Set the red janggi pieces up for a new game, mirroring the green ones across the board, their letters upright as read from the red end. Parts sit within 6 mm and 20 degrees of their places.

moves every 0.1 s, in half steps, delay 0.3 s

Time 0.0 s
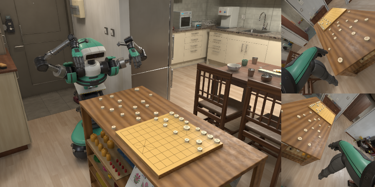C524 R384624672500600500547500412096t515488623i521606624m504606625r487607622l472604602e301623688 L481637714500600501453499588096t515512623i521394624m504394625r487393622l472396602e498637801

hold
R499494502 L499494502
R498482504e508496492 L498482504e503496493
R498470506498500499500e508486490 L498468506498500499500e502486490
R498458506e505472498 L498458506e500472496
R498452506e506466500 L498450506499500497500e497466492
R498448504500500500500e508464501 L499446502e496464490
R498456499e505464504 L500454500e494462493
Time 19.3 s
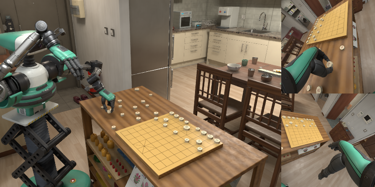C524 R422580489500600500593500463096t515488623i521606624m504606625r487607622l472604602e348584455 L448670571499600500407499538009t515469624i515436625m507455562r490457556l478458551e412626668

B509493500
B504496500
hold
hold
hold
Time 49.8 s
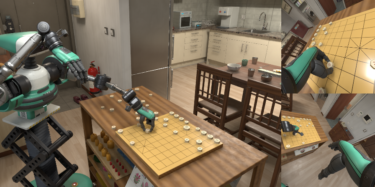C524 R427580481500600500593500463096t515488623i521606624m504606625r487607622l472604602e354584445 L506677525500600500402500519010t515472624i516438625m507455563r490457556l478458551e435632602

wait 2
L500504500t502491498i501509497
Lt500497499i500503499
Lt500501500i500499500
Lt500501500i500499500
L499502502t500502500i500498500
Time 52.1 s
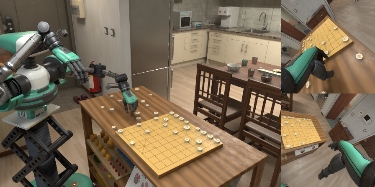C524 R427580481500600500593500463096t515488623i521606624m504606625r487607622l472604602e354584445 L478670564501600501449500586027t515482624i515424625m506456574r490460566l478461559e422628653

L430520595500560504500
L429516594501562503500
L431512593501560503500
L441510579501552503500
L452508563499542502500
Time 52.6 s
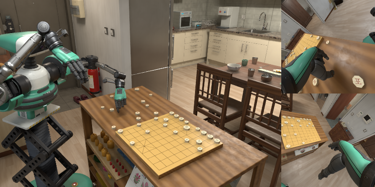C524 R427580481500600500593500463096t515488623i521606624m504606625r487607622l472604602e354584445 L459676590501600500504500600027t515482624i515424625m506456574r490460566l479461560e405617672

L470506540499526502500
L487504521501512503500
L496504509
hold
hold
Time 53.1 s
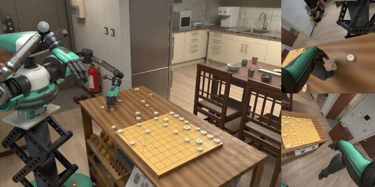C524 R427580481500600500593500463096t515488623i521606624m504606625r487607622l472604602e354584445 L446678607501600499540500592027t515482624i515424625m506456574r490460566l479461560e395607677

L500500500500502500500
hold
L500498500500500500500
L500502500
L503514499500498500500
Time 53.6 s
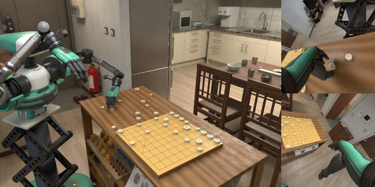C524 R427580481500600500593500463096t515488623i521606624m504606625r487607622l472604602e354584445 L446678607500600500542500591027t515482624i515424625m506456574r490460566l479461560e396607677

L505528498
L505528498500498500500
L503522499
L500514500
L500508500
hold
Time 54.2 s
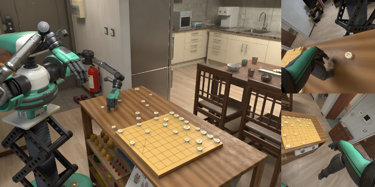C524 R427580481500600500593500463096t515488623i521606624m504606625r487607622l472604602e354584445 L447683607500600500540500592027t515482624i515424625m506456574r490460566l479461560e397609676

hold
L500502500
hold
Lt500498500i500503500
L500500500t500495500i500505500
L499498497
Lt500496500i500505500
Lt500497500i500505500
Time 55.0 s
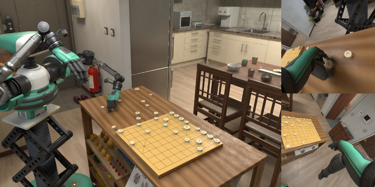C524 R427580481500600500593500463096t515488623i521606624m504606625r487607622l472604602e354584445 L447685607500600500540500592026t515482624i515424625m506456574r490460566l479461560e397610676

Lt500497500i500505500
Lt500497500i500505500
Lt500496500i500505500
L500496500t499500500i500502500
L500484500t500495499i501506498m500500499l500500499
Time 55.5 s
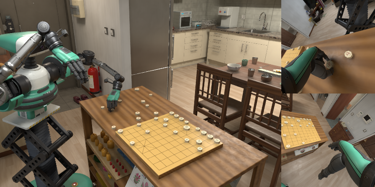C524 R427580481500600500593500463096t515488623i521606624m504606625r487607622l472604602e354584445 L447685606500600500540500592017t515476624i515431626m506456574r490460566l479461560e397610676

L500472500500498500500t501490498i502510497m500500497r500500497l500500497
L504468491500490500500t502487497i502512497
L512472477500478500500t501487497i501511497m500500497r500500497l501500497
L525480456500460500500t501487497i501512497m500500497r500500497l501499498
L536490439500442500500m500500497r500500497l501499498
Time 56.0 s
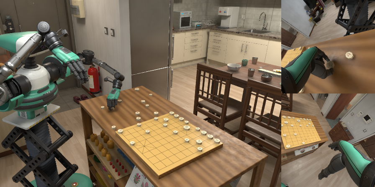C524 R427580481500600500593500463096t515488623i521606624m504606625r487607622l472604602e354584445 L447682606500600500540500592015t515475624i516435625m506456573r490460565l479461558e397608676

L543494429500432500500m500500497r500500497l500500498
L545492423498428499500
L543490423499426497500m500500497r500499497l500500498
L543490423499424497500
L546486421499424497500m500500497l500499498e548550463
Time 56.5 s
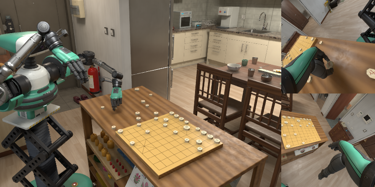C524 R427580481500600500593500463096t515488623i521606624m504606625r487607622l472604602e354584445 L454677594499600501498499600014t515474624i515435625m506456568r491460560l479460555e399611675

L547482422499424497500e558554448
L547472422500424496500m500499498r499499499e568554431
L547468422500424496500
L547478422499424497500
L549494423501424498500r500499499l500499499
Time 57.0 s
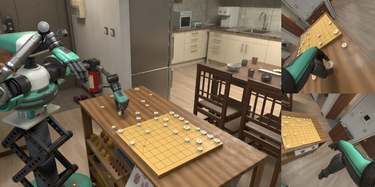C524 R427580481500600500593500463096t515488623i521606624m504606625r487607622l472604602e354584445 L466674572498600500434499575014t515474624i515435625m506456564r491459557l479459552e411624666

L549502423501424498500
L547506422501424498500
L546506421501424498500e536508350
L546506421501426498500e524494348
L540506430501434498500e511486359
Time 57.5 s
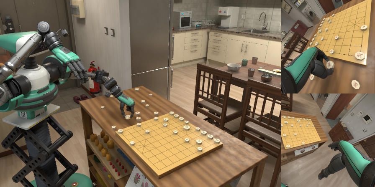C524 R427580481500600500593500463096t515488623i521606624m504606625r487607622l472604602e354584445 L479670551499600499401499514014t515474624i515435625m506455563r490458556l478458551e428637636

L532508444502446501500
L520504467503466499500
L508500486501484498500
L502500496
L500500500501498498500
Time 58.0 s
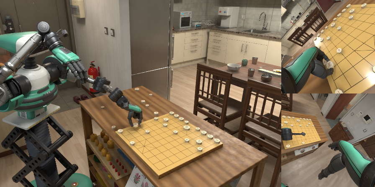C524 R427580480500600500593500463096t515488623i521606624m504606625r487607622l472604602e354584445 L490672532499600500412499453014t515474624i515435625m506455563r490458556l478458551e433636599

hold
hold
L499512497500496500500
L500526496500494500500
L499528497500496500500
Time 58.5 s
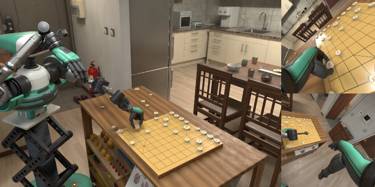C524 R427580481500600500593500463096t515488623i521606624m504606625r487607622l472604602e354584445 L491672530500600500415500447014t515474624i515435625m506455563r490458556l478458551e432635594

L500522500
L500516500
L500512500
hold
hold
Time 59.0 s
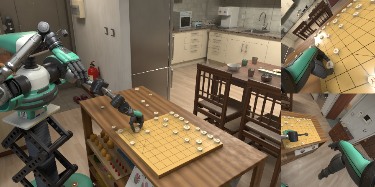C524 R427580481500600500593500463096t515488623i521606624m504606625r487607622l472604602e354584445 L491677529500600500417500444014t515474624i515435625m506455563r490458556l478458551e431637592

hold
Lt501490498i501509498r500499500
L499506502t500497499i500503499r500499500
L499504502t500501500i500499500r500501500
Lt500501500i500499500r500501500
L500502500t500502500i500498500
L500498500t500502500i500497500
L499486502t500506500i500492500m500500502r500500501l500501501
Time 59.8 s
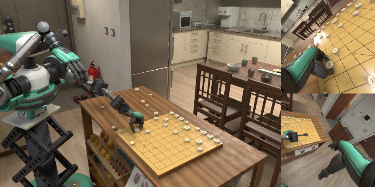C524 R427580481500600500593500463096t515488623i521606624m504606625r487607622l472604602e354584445 L491679529501600500417501444016t515475624i515434625m506455563r490458556l478458551e431637592

L500472504499500502500t500507500i500491500m500501506r500502503
L494466515499506502500t500504500i500494500m500502507r500501506l501502505
L487470531500516500500m500501507r500501504l500501504
L477482562500532500500m500500505r500500503l501501506e508512601
L466490588500544500500m500500504r500500502e499514638
L456494605500552500500m500500502r500500502l501501503e483510660
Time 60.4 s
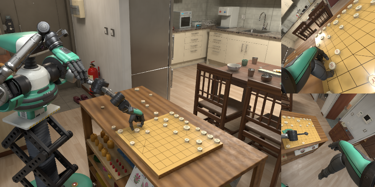C524 R427580480500600500593500463096t515488623i521606624m504606625r487607622l472604602e354584445 L490674530500600500416500446027t515482624i515424625m506456568r490460559l478460553e432636594

L454494611502558501500r500500502e467496668
L453494613502560501500r500500502l500500501
L451496612501560503500r500500502
L451510612501560503500
L454524611501560503500
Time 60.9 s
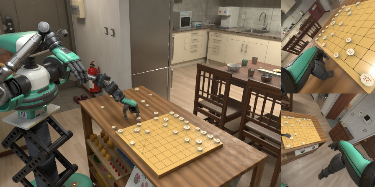C524 R427580481500600500593500463096t515488623i521606624m504606625r487607622l472604602e354584445 L482671554500600500401500484027t515482624i515424625m506457574r490460564l479461559e430638631

L454520611499560502500
L452508610499558502500
L457502603499554502500
L462500597499550502500
L467500590497546501500e429418514
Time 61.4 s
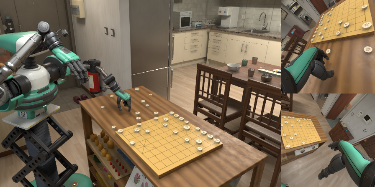C524 R427580481500600500593500463096t515488623i521606624m504606625r487607622l472604602e354584445 L470674585500600501408500539027t515482624i515424625m506457574r490460565l479461560e406620670

L471500585497542501500e440448508
L475500585500542500500e443484511
L470502594500546500500e444514514
L464504602497552501500e449524513
L459506609497556501500e462516508
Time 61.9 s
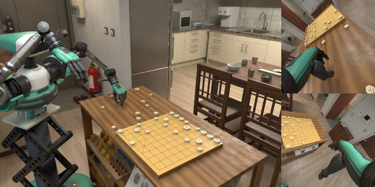C524 R427580481500600500593500463096t515488623i521606624m504606625r487607622l472604602e354584445 L459675611500600501435499576027t515482624i515424625m506457574r490460565l479461560e384594679

L458508612499558502500
L459508613499558502500
L459508613499558502500
L461508603500554500500
L468508586500544500500
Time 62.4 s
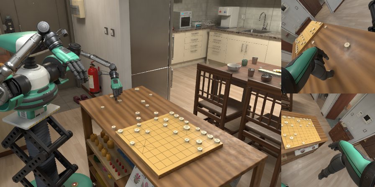C524 R427580481500600500593500463096t515488623i521606624m504606625r487607622l472604602e354584445 L449676639500600500479500598027t515482624i515424625m506457574r490460565l479461560e371597682

L480506559501530503500
L490504530501516503500
L497502512502506501500
L500502504502502501500
L499500502
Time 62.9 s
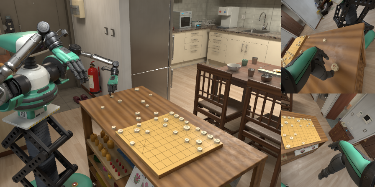C524 R427580481500600500593500463096t515488623i521606624m504606625r487607622l472604602e354584445 L440678663500600499522501597027t515482624i515424625m506457574r490460565l479461560e372599682

hold
hold
L500514500500502500500
L503528499500504500500
L503530499
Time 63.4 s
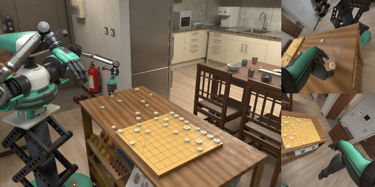C524 R427580481500600500593500463096t515488623i521606624m504606625r487607622l472604602e354584445 L439678664500600500525500597027t515482624i515424625m506457574r490460565l479461560e372599682

L500522500
L500514500
L500508500
hold
hold
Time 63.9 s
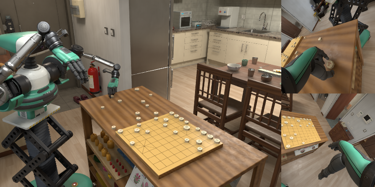C524 R427580481500600500593500463096t515488623i521606624m504606625r487607622l472604602e354584445 L440684664500600500527500596027t515482624i515424625m506457574r490460565l479461560e375600682

L499502502
hold
Lt500498500i500503500
L498500499t500496500i500505500
L499500497
Lt500496500i500505500
Lt500496500i500505500
Li500505500
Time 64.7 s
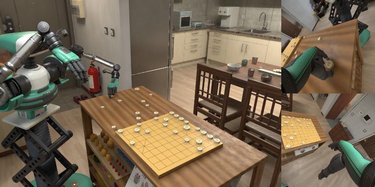C524 R427580481500600500593500463096t515488623i521606624m504606625r487607622l472604602e354584445 L440685664500600500527500596023t515480624i515427625m506457574r490460565l479461560e375600682

L500500500t500496500i500505500
Lt500496500i500505500
L500498500t500496500i500506500
L500484500t500498499i500504499
L501470498t500493498i501508497m500500499r500500499l500500499
L502468484500496500500t501488497i502512496m500500497r500500497l500500497
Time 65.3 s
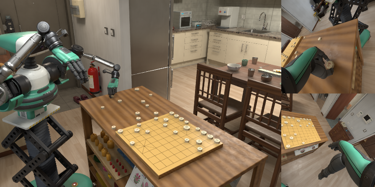C524 R427580481500600500593500463096t515488623i521606624m504606625r487607622l472604602e354584445 L440685664500600500527500596015t515475624i515433626m507457574r490460565l479461560e375600682

L506472466500490500500t501487497l501500497
L516482435500480500500t501487497m500500497r500500497
L522490405500470500500m500500497r500500497l501499498
L527494388500464500500m500500497l500500498
L528494382500462500500m500500497r500500497l500500498
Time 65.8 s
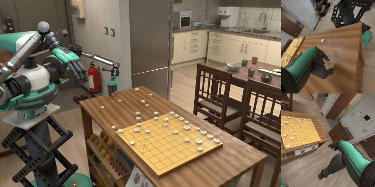C524 R427580481500600500593500463096t515488623i521606624m504606625r487607622l472604602e354584445 L440678660500600500523500597014t515475624i515435625m507457571r491460563l479461557e373599682

L527494379498460499500m500500497l500500498
L527494379498460499500m500500497r499499497l500499498
L527492379498462499500
L529490378501462498500m500499498l500499498
L529490378501460498500
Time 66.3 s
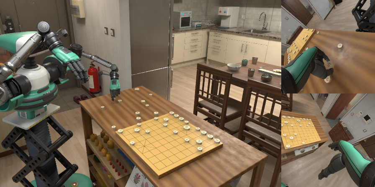C524 R427580481500600500593500463096t515488623i521606624m504606625r487607622l472604602e354584445 L447677631499600501491499600014t515475624i515435625m507457567r491460559l479460554e375598682

L529492378498460499500m500499498r500499499l500499499
L529492378496460498500
L529492378499460497500
L529494378499460497500r500498499
L531492379499460497500e599572429
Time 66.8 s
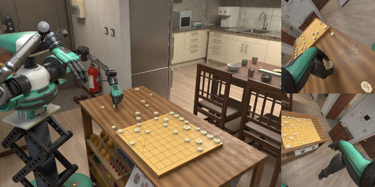C524 R427580481500600500593500463096t515488623i521606624m504606625r487607622l472604602e354584445 L455675598499600501456499590014t515475624i515435625m507455564r490459557l478459551e390604679

L533486379501460498500
L534478378502460496500
L532486377499460497500
L531496379499460497500
L529504378501460498500
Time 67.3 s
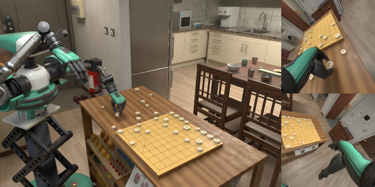C524 R427580481500600500593500463096t515488623i521606624m504606625r487607622l472604602e354584445 L462672564498600500426499568014t515475624i515435625m507455563r490457556l478458551e415623662

L528506380501462498500e544518354
L527506394501466498500e529506369
L520504415501472498500e515502391
L511504446501482498500
L506502476501490498500
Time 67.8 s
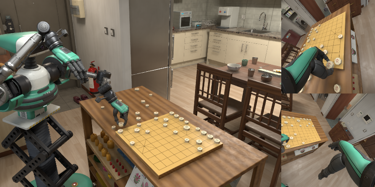C524 R427580481500600500593500463096t515488623i521606624m504606625r487607622l472604602e354584445 L470671531499600500407499537014t515475624i515435625m507455563r490457556l478458551e433633626

L503502493
hold
hold
hold
L503512499500496500500
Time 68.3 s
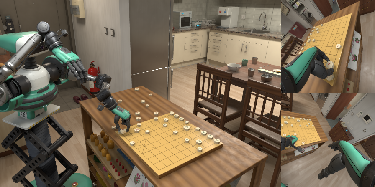C524 R427580481500600500593500463096t515488623i521606624m504606625r487607622l472604602e354584445 L473672518499600500403499522014t515475624i515435625m507455563r490457556l478458551e435634609

L506524496500494500500
L505528498500496500500
L501522498
L500516500
L499510502
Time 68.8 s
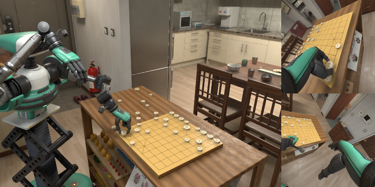C524 R427580481500600500593500463096t515488623i521606624m504606625r487607622l472604602e354584445 L474676517500600500402499520014t515475624i515435625m507455563r490457556l478458551e434635608

L499506502
hold
hold
Lt501494499i501506499
L500504500t500501500i500501500
Li500499500
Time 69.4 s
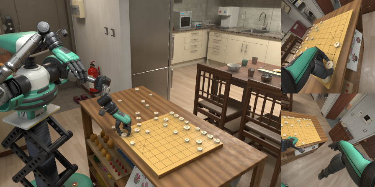C524 R427580481500600500593500463096t515488623i521606624m504606625r487607622l472604602e354584445 L474679517500600500402500520014t515474624i515435625m507455563r490457556l478458551e434636608

Lt500501500i500498500
L500502500t500502500i500497500
L500498500t500503500i500497500
L498486499t500507500i500491500m500501504r500502504l501502502
L497472503i500490500m500502507l501502503
L495466517t500503500i500494500m500502507r500502507l501502504
L495470537500498500500m499500506l500501505
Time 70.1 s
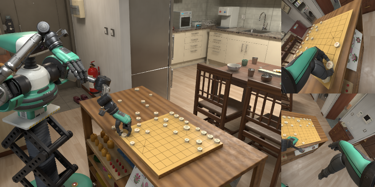C524 R427580481500600500593500463096t515488623i521606624m504606625r487607622l472604602e354584445 L474678517500600500402500520019t515478624i515432625m507455563r490457556l478458551e434636608

L490478572m499499505r500500504e500490567
L483488599500498500500r500500502l500500503e492492598
L479494617500496500500r500500502e479492613
L478494625e468488619
L477494627502498501500l500500501e457480619
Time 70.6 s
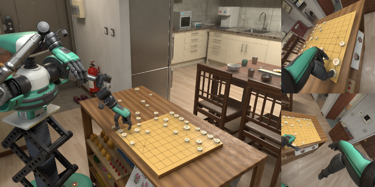C524 R427580480500600500593500463096t515488623i521606624m504606625r487607622l472604602e354584445 L472671526500600500402500519027t515483624i515424625m506457572r490459564l478461557e434634616

L478498625502498501500e447472617
L478512625502496501500e435464614
L478526625
L480520626501498503500
L478512625501496503500
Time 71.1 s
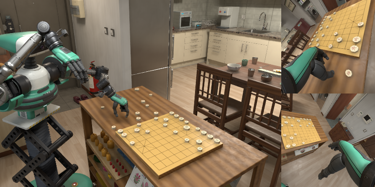C524 R427580481500600500593500463096t515488623i521606624m504606625r487607622l472604602e354584445 L468670559501600500401501516027t515483624i515424625m506456574r490459565l478461559e425630648

L479506623
L479506623500498500500
L479506623500496500500
L479506623
L481508624499496502500e403426509
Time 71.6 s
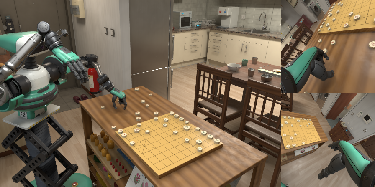C524 R427580481500600500593500463096t515488623i521606624m504606625r487607622l472604602e354584445 L463675594500600500401500513027t515483624i515424625m506456574r490459566l478461560e401613674

L482508622e413438501
L483508608500496500500
L487508588
L492506555
L497504527
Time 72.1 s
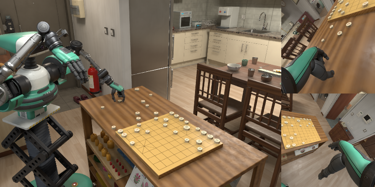C524 R427580481500600500593500463096t515488623i521606624m504606625r487607622l472604602e354584445 L457677628500600500401500510027t515483624i515424625m506456574r490459566l478461560e373590680

hold
L499500502
hold
hold
hold
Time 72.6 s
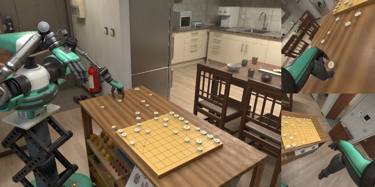C524 R427580481500600500593500463096t515488623i521606624m504606625r487607622l472604602e354584445 L455678642500600500400500509027t515483624i515424625m506456574r490459566l478461560e367584679

L507514505
L511528509
L508528506
L504522502500498500500
L500514500
L498508499
hold
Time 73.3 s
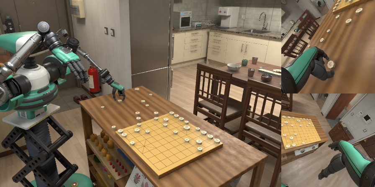C524 R427580481500600500593500463096t515488623i521606624m504606625r487607622l472604602e354584445 L457683643500600500400500509027t515483624i515424625m506456574r490459566l478461560e370587680

hold
hold
L502500501t501495500i500504500
hold
Lt500496500i500504500
Lt500496500i500504500
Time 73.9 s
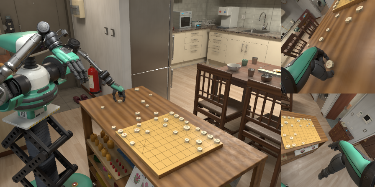C524 R427580481500600500593500463096t515488623i521606624m504606625r487607622l472604602e354584445 L457685643500600500400500508027t515482624i515424625m506456574r490459566l478461560e370589680

hold
Lt500496500i500504500
L502500501t500496500i500504500
L502496501t500496500
L500484500t500496500i500504500
L500472496500502500500t500499500i500501500
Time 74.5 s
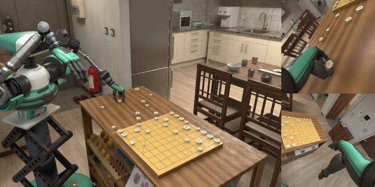C524 R427580481500600500593500463096t515488623i521606624m504606625r487607622l472604602e354584445 L457685643500600500400500508018t515477624i515430625m506456574r490459566l478461560e371589680

L501468483500506500500t500496499i500504499
L504472465500514500500t501491498i501508498m500500497r500500498l501499498
L512482436500524500500t501488497i501512497r500500497
L518490406500534500500m500500497l501499497
L519494387500542500500t501488497i501512497m500500497r500500497
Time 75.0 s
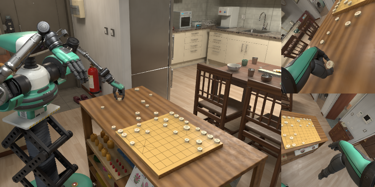C524 R427580481500600500593500463096t515488623i521606624m504606625r487607622l472604602e354584445 L458679640500600500401500512014t515474624i516433625m506456574r490459565l478461560e369586679

L519494380500546500500m500500497r500500497l500500498
L520492378500546500500m500500497l500500498
L520490378500544500500m500500497r500500497l500500498
L520490378498544499500
L522490379498544499500m500500497r500499497l500499498
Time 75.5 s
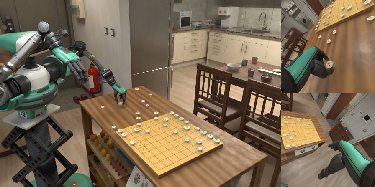C524 R427580481500600500593500463096t515488623i521606624m504606625r487607622l472604602e354584445 L462677612500600500411500546013t515473624i515434625m506456568r490459561l479460556e383593680

L522488379501544498500
L522486379501544498500e587582432
L520476378498546499500t500488497m500499498r499499499l500499498
L521470377498546499500
L521480377498544499500
